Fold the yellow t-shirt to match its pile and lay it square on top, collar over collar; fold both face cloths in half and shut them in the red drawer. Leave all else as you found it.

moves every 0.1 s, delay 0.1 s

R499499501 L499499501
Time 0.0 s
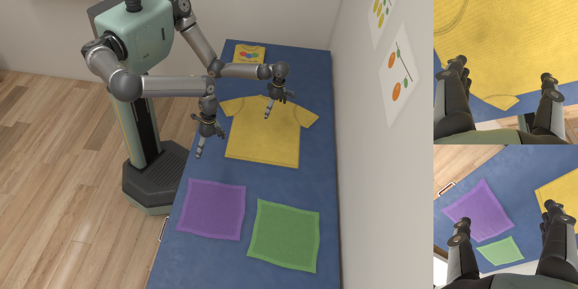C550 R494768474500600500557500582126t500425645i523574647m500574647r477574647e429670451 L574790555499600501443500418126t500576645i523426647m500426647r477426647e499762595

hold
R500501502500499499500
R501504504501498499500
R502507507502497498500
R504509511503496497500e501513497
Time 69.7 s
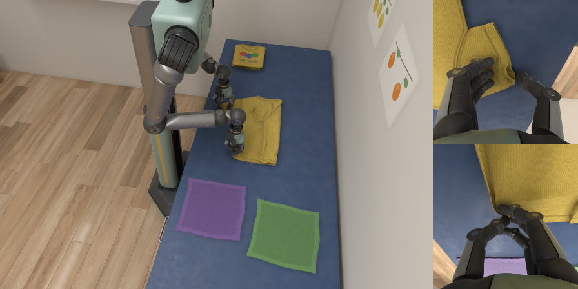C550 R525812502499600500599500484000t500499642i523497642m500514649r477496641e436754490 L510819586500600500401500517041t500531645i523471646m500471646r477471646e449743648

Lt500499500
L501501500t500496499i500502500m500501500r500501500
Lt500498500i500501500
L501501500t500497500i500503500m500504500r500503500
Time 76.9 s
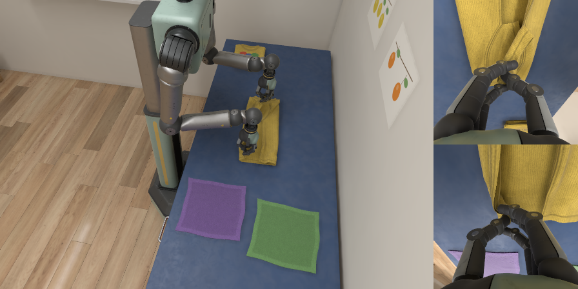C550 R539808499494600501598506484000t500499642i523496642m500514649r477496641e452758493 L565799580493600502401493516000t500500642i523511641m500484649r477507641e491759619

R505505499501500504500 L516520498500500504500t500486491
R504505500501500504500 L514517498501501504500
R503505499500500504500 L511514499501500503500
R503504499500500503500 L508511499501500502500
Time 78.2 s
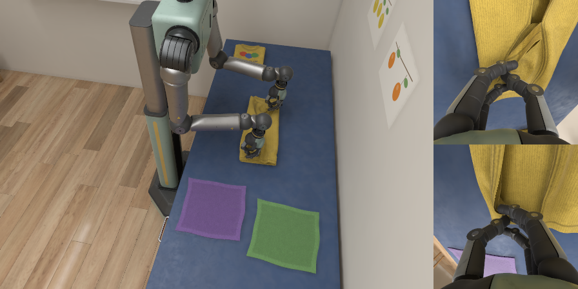C550 R543812498483598503597517484000t500499642i523496642m500514649r477496641e462759495 L576812579483598503403483516000t500500642i523511641m500484649r477507641e502757608

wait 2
R499500501 L495500501
R498501501 L491501502
R498501501 L491501502
R498501500 L492500501
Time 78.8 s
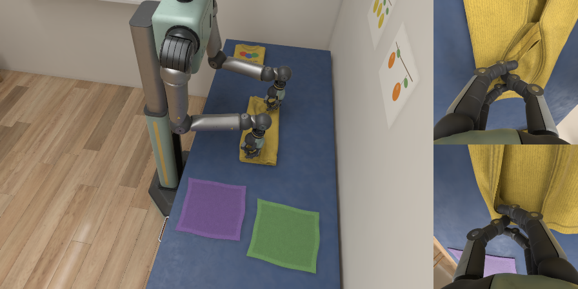C550 R543813498483598503597517484000t500499642i523496642m500514649r477496641e462759495 L574813579483599503403483516000t500500642i523511641m500484649r477507641e500758609

R499501500 L493500501
L494501501
L496500501500501501500
R499500500
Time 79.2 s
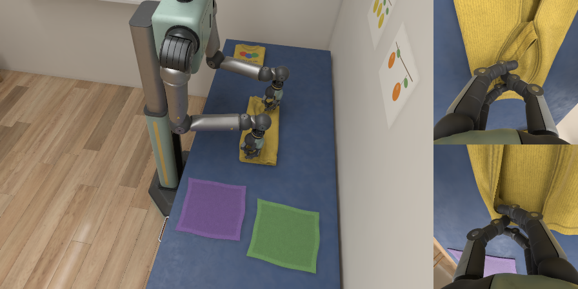C550 R543813498483598503597517484000t500499642i523496642m500514649r477496641e462759495 L571813580483598503403483516000t500500642i523511641m500484649r477507641e498758610

L499499500500500500500
L499500500
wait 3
R500500500t500513492i500499500m500480492r500501501 L499499500500500499500t500487492i500499500m500521492r500499500
R501500500t500506497i500504502m500484495r500504503 L500499499t500493496i500494502m500517494r500495502
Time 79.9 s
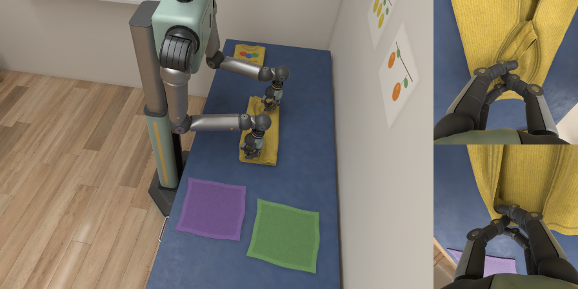C550 R543814498483598503597517484000t500499642i523496642m500514649r477496641e462759495 L571813580482598503403482516000t500500642i523511641m500484649r477507641e498758610

R501499500t500494502i500512504m500493497r500512505 L500498500500500499500t500506502i500484505m500510497r500487505
R502498500499499499500t500492503i500511504m500494498 L501498500t500508503i500485505r500488505
R503498500t500487504i500512503m500497498r500511503 L501498500500500499500t500512503i500486503m500507497r500488503
R503498500500500499500t500491503i500505501m500495498r500505501 L501498499t500508503i500494502m500508497r500495502
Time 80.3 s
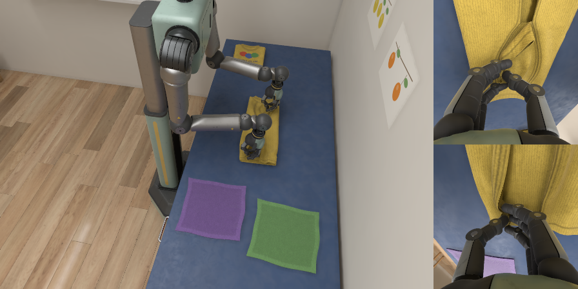C550 R544813498483599502597517484000t500495643i523505645m500513648r477505645e462759495 L571813580484599503403483516000t500504643i523499645m500486649r477498645e498758610

R503499499t500491501i500505500m500501498r500505500 L501498499499500499500t500510502i500493501m500503497r500494501
R503498499500500498500t500498500i500501500m500500499r500501500 L502498500499500498500t500506501i500497500m500503498r500497500
R504498499t500497499i500504500m500505500r500504500 L502498500t500507500i500494500m500497499r500495500
R505498499499500498500t500499500m500503501r500502501 L503498500500500498500t500500499i500498500m500497501r500498500
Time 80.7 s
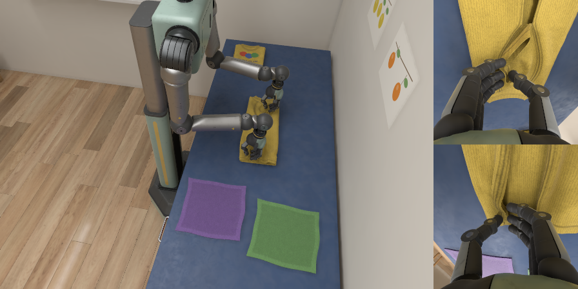C550 R545813498485599502598515484007t500485645i523511646m500510646r477511646e463759495 L572812579485599502402485516005t500515646i523491646m500492645r477490647e498758610

R506498499t500496500i500506500m500506501r500505500 L504497499t500501499i500495500m500493501r500496500
R507498499500500498500t500493500i500508500m500508500r500508500 L504496499500500498500t500504499i500493500m500491501r500493500
R507498499500500497500t500492500i500508500m500509500r500509500 L504495499499500497500t500507500i500490500m500489501r500490500
R507497499499500496500m500506500 L504493500499500497500t500507500
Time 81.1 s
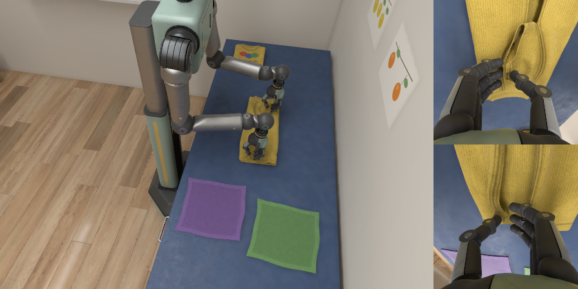C550 R548812498487599502598513484016t500482645i523517646m500516647r477516647e465759495 L574811579488599502402488516013t500517645i523485646m500486646r477486647e498758610

R508496499499500496500t500496500 L505490500499500497500m500495500r500495500
R509496498499500496500 L506488500499500496500
R507496498499500496500 L505488501499500496500
R506494498499500496500 L504488502500500496500
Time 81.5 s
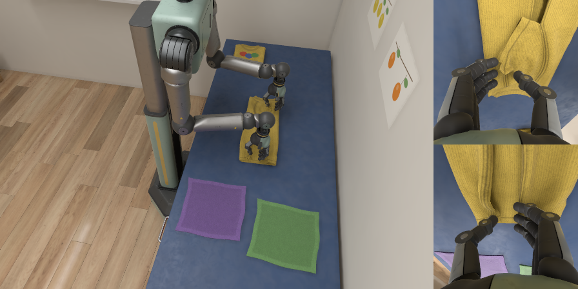C550 R552811497493600501598507484028t500476645i523522646m500522647r477522647e465759494 L577808579493600501402493517028t500523645i523478646m500478647r477478647e499758611

R503491499500500496500 L502488503500500496500
R501488498499500496500 L501488504499500495500
R500485498499500495500 L499489504499500495500
R499481497499500495500 L499489503499500496500
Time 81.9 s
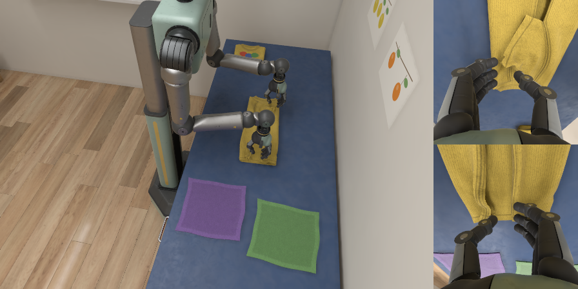C550 R555808496499600500599501484028t500476645i523522646m500522647r477522647e464759493 L579803580500600500401500517029t500524645i523478646m500478647r477478647e498758614

R498478497499500496500 L499488504499500496500
R498477496499500496500 L499488505499500496500
R498485498 L498493503
L498497501500500499500
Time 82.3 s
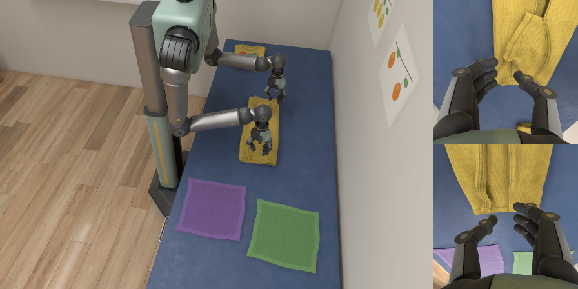C550 R554799495506600499599494484028t500476645i523522646m500522647r477522647e462759491 L579798582506600499402506517029t500524645i523478646m500478647r477478647e495759616

L499499500
hold
hold
hold
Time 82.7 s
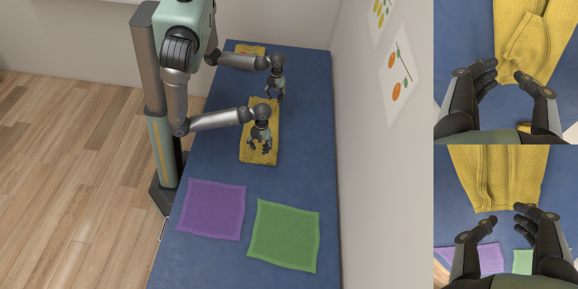C550 R554797495506600498599493484028t500476645i523522646m500522647r477522647e462759491 L579797582507600499402507517029t500524645i523478646m500478647r477478647e495759617

B499501497
B498505489
B496511477
R499499501 B494518465
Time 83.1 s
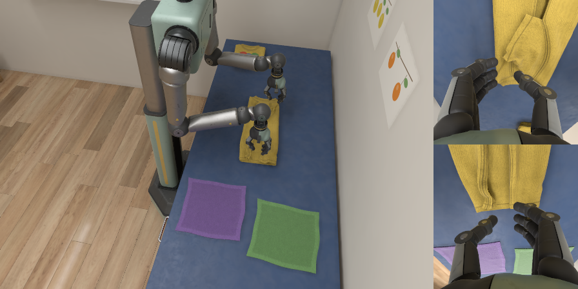C550 R552798494506600499598494482028t500476645i523522646m500522647r477522647e460759492 L579797580507600499402507519029t500524645i523478646m500478647r477478647e495759617

B492524453
B491528445
B490531437
B489534431
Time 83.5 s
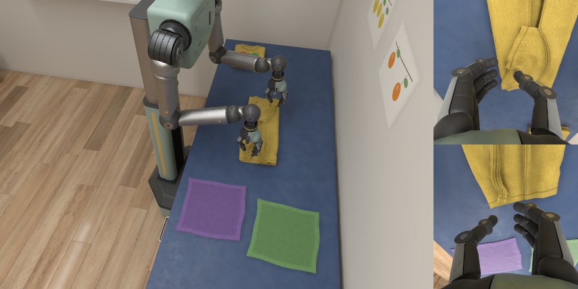C550 R540797492506600497594493468028t500476645i523522646m500522647r477522647e450759502 L579797573507600498406507533029t500524645i523478646m500478647r477478647e502759622

B489536426
B488537423
B488538423
B489537425
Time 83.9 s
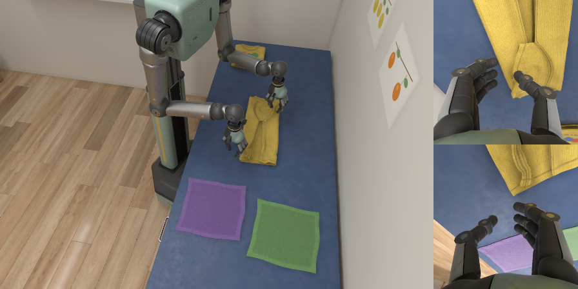C550 R522798491505600496585493447028t500476645i523522646m500522647r477522647e437759521 L578797562506600497416507554029t500524645i523478646m500478647r477478647e513759626

B490535430
B490531436
B491528443
B492523452
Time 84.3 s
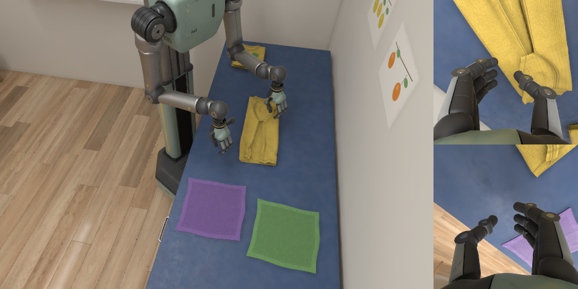C550 R506797495504600495572493431028t500476645i523522646m500522647r477522647e428759542 L575797552505600495429507570029t500524645i523478646m500478647r477478647e525759629

B493518462
B495512474
B498507486
hold
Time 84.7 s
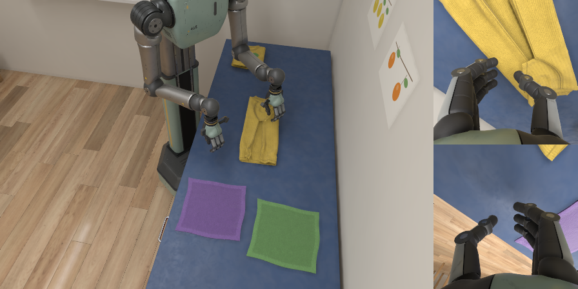C550 R497797498504600495564493424028t500476645i523522646m500522647r477522647e425759555 L573797548505600495436507577029t500524645i523478646m500478647r477478647e532759629

hold
hold
hold
hold
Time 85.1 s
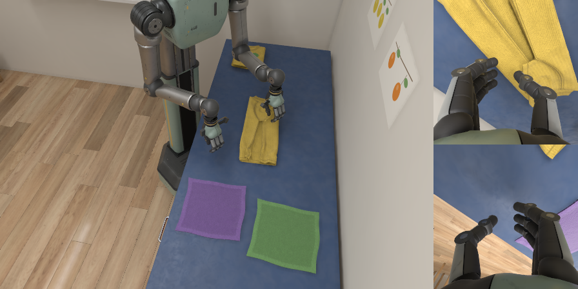C550 R497798497504600495564494424028t500476645i523522646m500522647r477522647e425759555 L573797547505600495436507577029t500524645i523478646m500478647r477478647e533759629

hold
hold
hold
R501498500500497500500 L500498498500497500500
